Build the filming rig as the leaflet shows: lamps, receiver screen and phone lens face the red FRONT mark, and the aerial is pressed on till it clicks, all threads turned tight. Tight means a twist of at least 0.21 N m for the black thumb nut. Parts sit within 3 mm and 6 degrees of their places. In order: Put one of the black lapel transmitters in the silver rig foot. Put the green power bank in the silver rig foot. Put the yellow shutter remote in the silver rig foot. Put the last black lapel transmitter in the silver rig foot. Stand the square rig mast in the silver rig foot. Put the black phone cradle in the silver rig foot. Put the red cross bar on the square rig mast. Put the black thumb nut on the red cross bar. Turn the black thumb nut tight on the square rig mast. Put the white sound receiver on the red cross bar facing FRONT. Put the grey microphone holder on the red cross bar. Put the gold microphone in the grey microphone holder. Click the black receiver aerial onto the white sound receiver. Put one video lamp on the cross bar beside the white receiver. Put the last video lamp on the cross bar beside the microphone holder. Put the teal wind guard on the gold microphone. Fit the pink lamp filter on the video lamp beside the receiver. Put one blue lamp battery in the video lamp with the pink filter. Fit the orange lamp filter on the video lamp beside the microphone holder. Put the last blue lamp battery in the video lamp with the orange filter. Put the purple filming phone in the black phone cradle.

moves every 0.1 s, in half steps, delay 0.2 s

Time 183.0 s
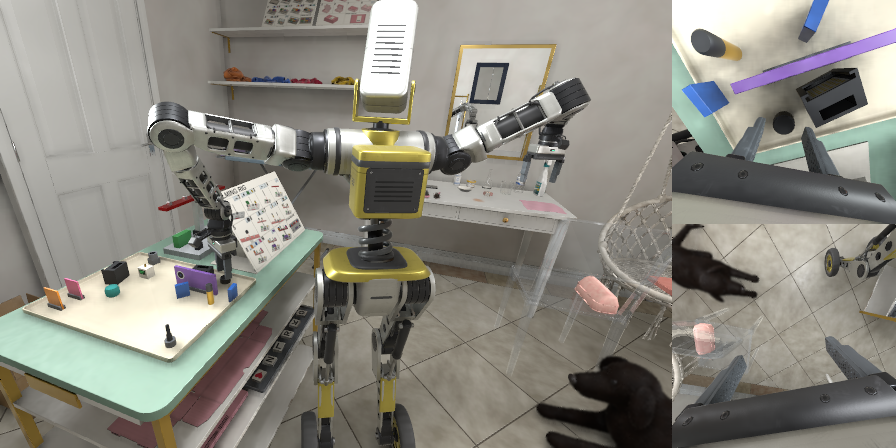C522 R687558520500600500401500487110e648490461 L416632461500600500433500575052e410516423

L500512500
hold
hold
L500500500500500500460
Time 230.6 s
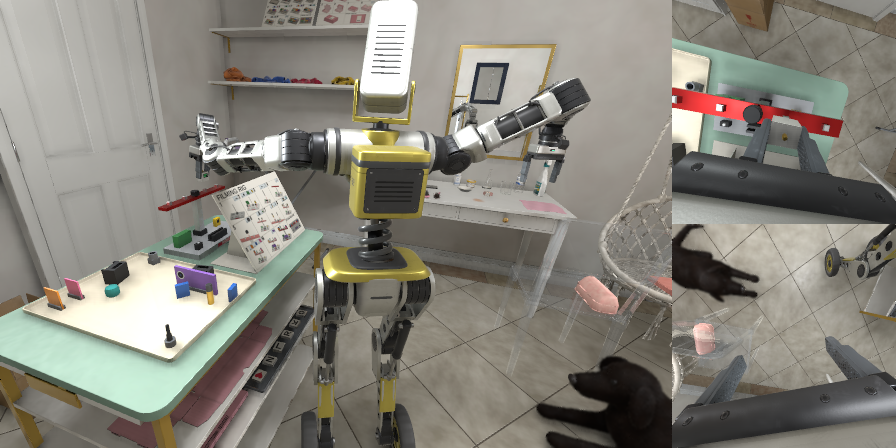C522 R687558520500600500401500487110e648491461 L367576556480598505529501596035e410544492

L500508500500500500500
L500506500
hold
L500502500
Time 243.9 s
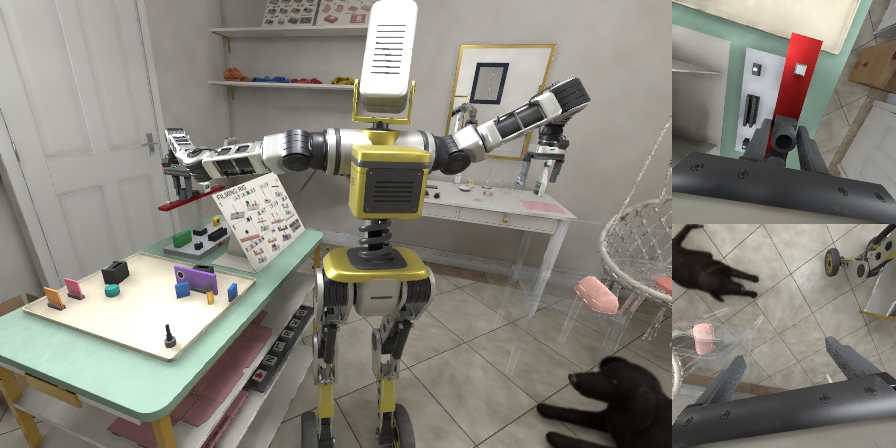C522 R687558520500600500401500487110e648490461 L359587528500600500404500527036e404545473

L519438479503506499500
L533458464505510499500
L540482452505512499500
L546500453504514498500e492398391
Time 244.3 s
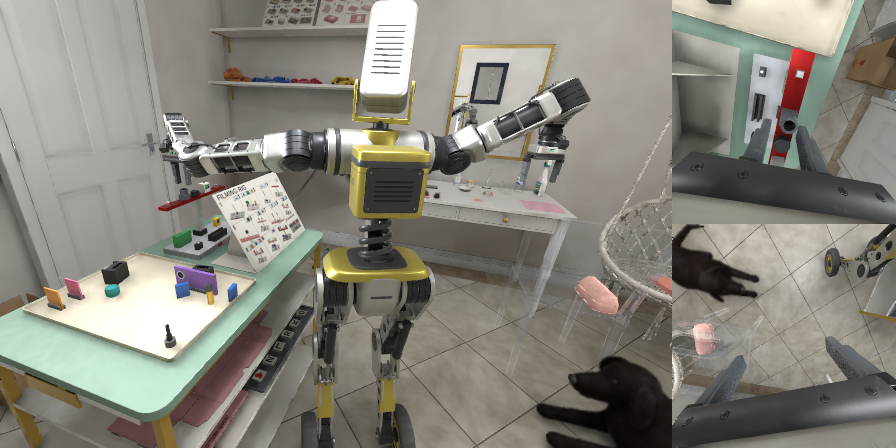C522 R687558520500600500401500487110e648490461 L362574525500600501405500530036e402541470

L551506456504514498500e508368407
L548508458505510496500e518392434
L537508461503506495500e520428454
L521508475502504497500
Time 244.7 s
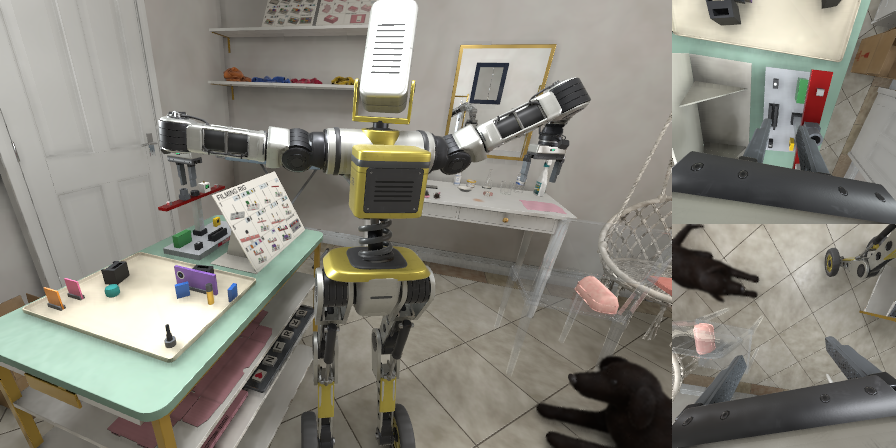C522 R687558520500600500401500488110e648490461 L372574515500600504408499539036e401522449

L508504491
hold
hold
hold
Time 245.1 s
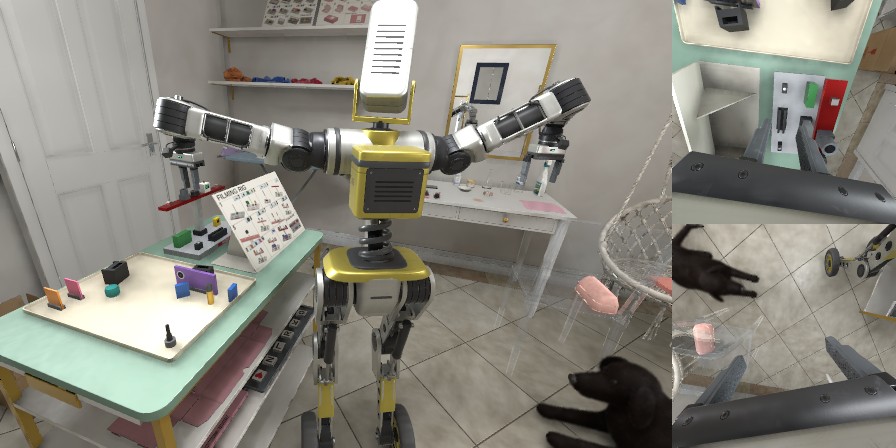C522 R687558520500600500401500487110e648490461 L376575510502600506409500541036e404512442

B500500502
B500500511
B500500528
R499500502 L499500497 B500500545
R498500503 B500500556
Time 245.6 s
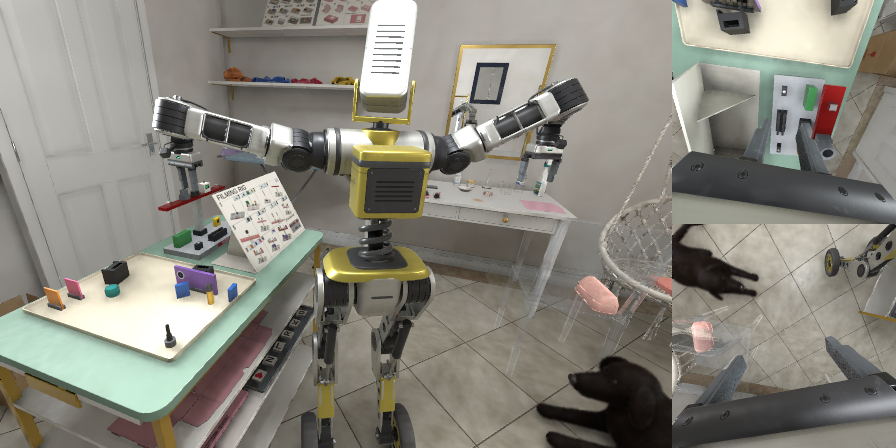C522 R685558524500600500401500485110e647490462 L374575507502600506408500539036e404512441

L499500497 B500500561
B500500559
B500500552
B500500538
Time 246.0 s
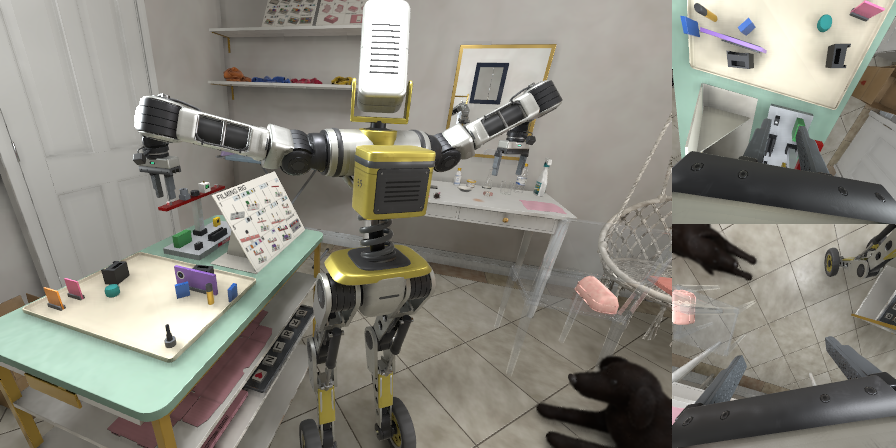C522 R670558550500600500405500468110e644491481 L367575478501600506403500522036e408512420

B500500521
R501500498 L501500503
R502500497
L501500503
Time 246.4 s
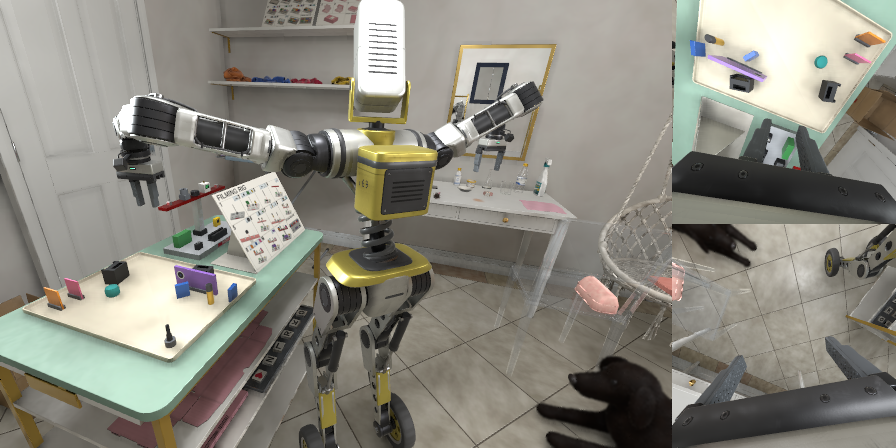C522 R660558563500600499409500459110e640490495 L365575461501600506401500513036e413511405

hold
hold
hold
L504492498500500500503
L507486495500502500500
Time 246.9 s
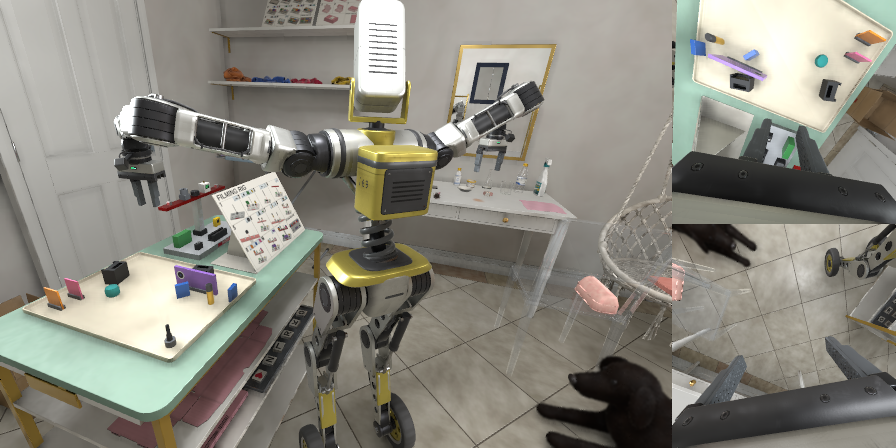C522 R660558562500600500409500459110e640490494 L365575463501600506401500513036e413512406

L521496487503506499500
L540516479504508500500
L560534465504512500500
L576548457505516499500
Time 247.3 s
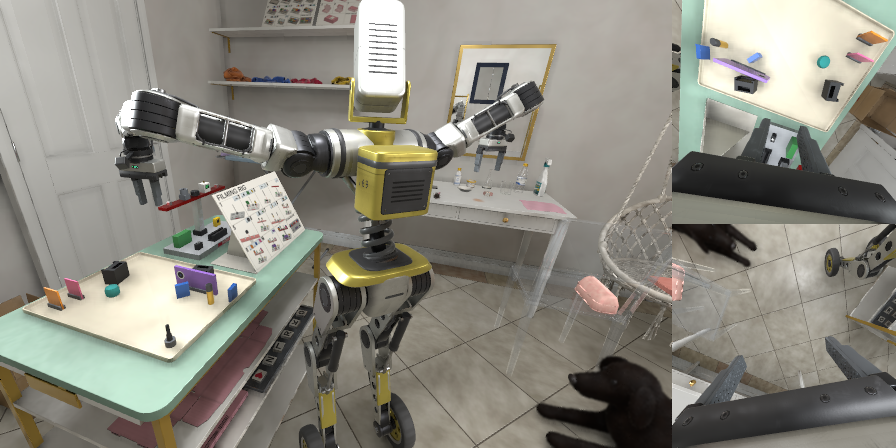C522 R660558562500600500409500459110e640490494 L369574460501600507401500516039e415509404

L586556453506518497500
L590558449507518495500
L593560448509518496500
L593560448508520498500e546490465
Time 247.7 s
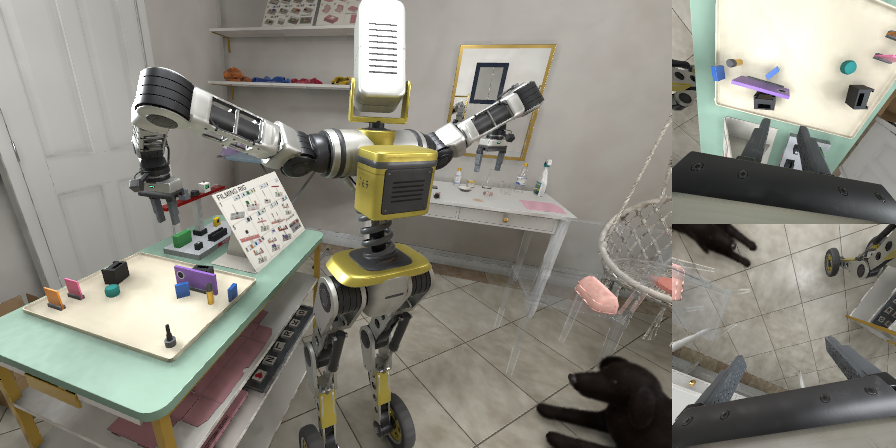C522 R660558562500600500409500459110e640490494 L386585451503599511404500528039e425501395

L590560449506520497500e541496470
L585564450505518496500e528498479
L568574459505514496500
L547578474504510498500
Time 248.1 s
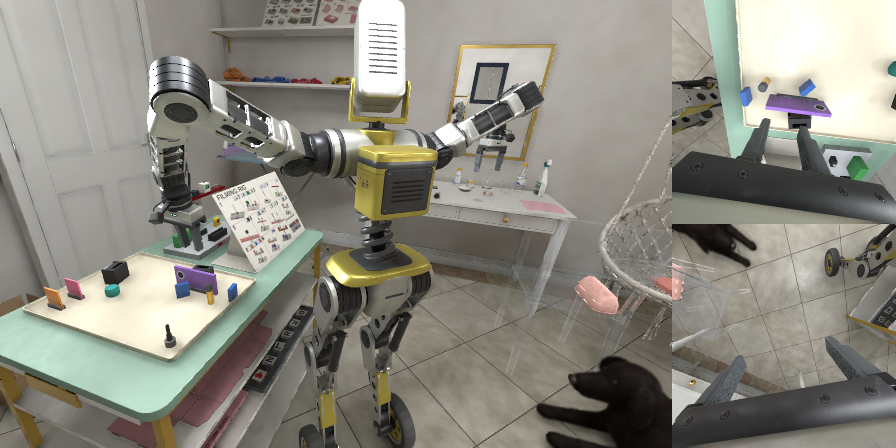C522 R660558562500600500409500459110e640490494 L407599439507598517409499542039e435498387

L524568486
L509552493
L502530497
L501512498
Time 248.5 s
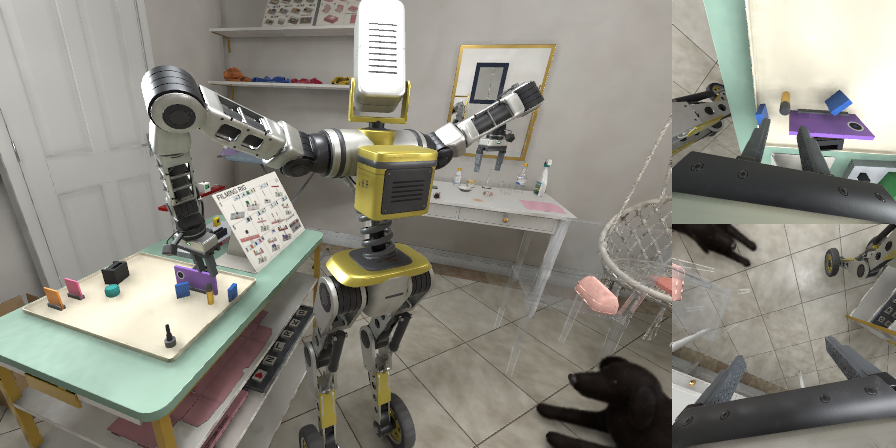C522 R660558562500600500409500459110e640490494 L415615434510598518412500547039e432501388

hold
hold
hold
L498514499500502500500
L499530497
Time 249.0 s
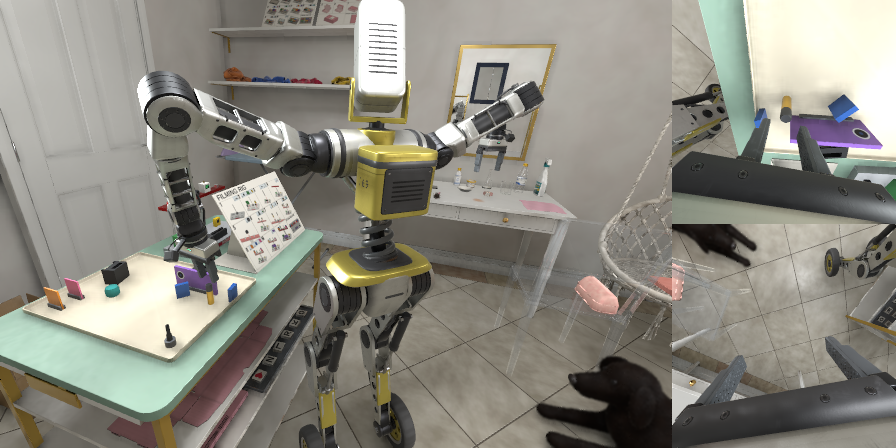C522 R660558562500600500409500459110e640490494 L416618434509598518412500547039e429503390

L498544499e472530512
L500550500e470536515
L500538500
L501520498
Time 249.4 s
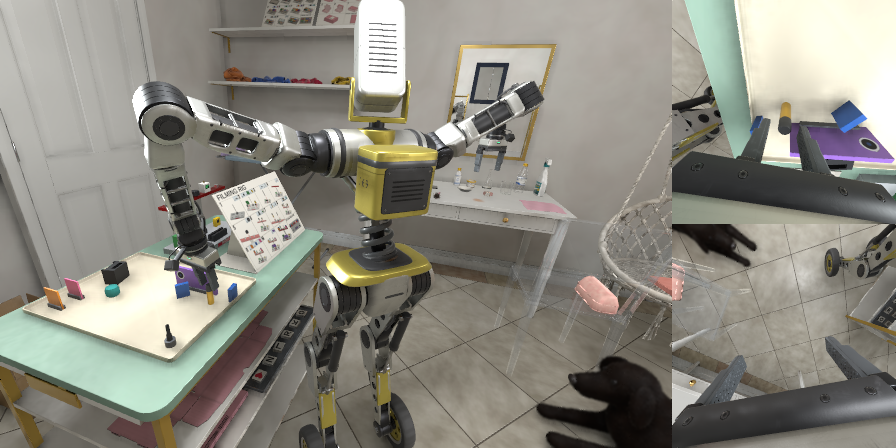C522 R660558562500600500409500459110e640490494 L415625434510598518412500548039e425507391

L500508500
hold
hold
L500500500500500500462
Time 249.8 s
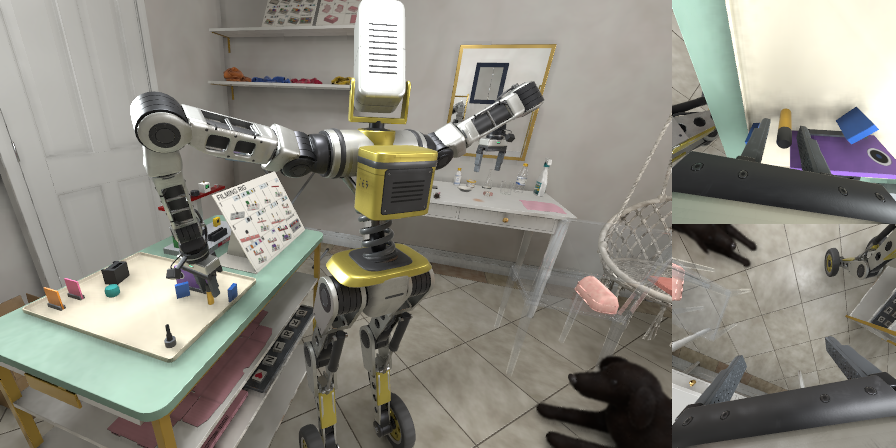C522 R660558562500600500409500459110e640490494 L415629434510598518412500548039e421511394

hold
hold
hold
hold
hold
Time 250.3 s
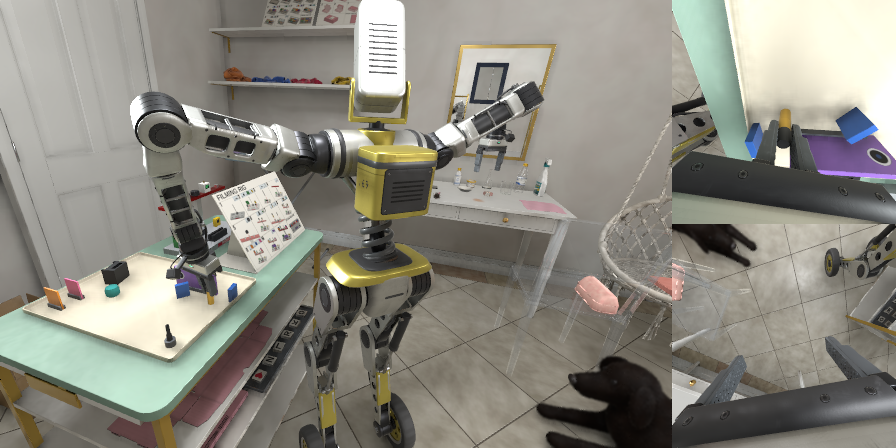C522 R660558562500600500409500459110e640490494 L415629434510598518412500548017e421511394

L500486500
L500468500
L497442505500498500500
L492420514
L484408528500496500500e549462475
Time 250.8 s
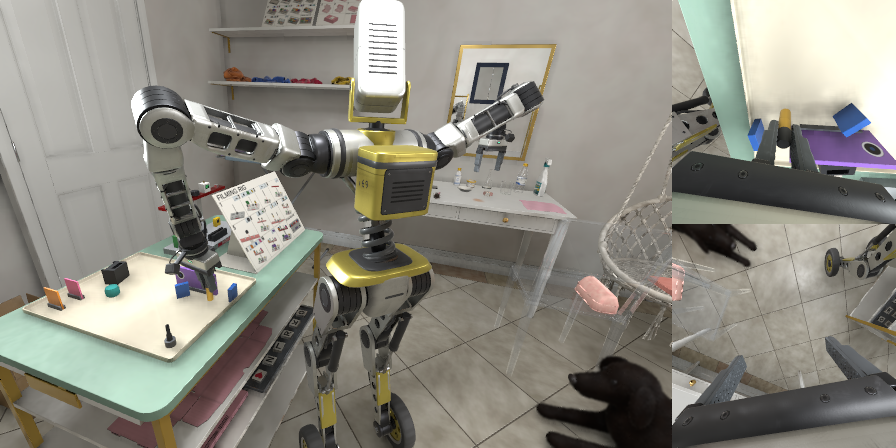C522 R660558562500600500409500459110e640490494 L415624434510598518412500547018e423508392

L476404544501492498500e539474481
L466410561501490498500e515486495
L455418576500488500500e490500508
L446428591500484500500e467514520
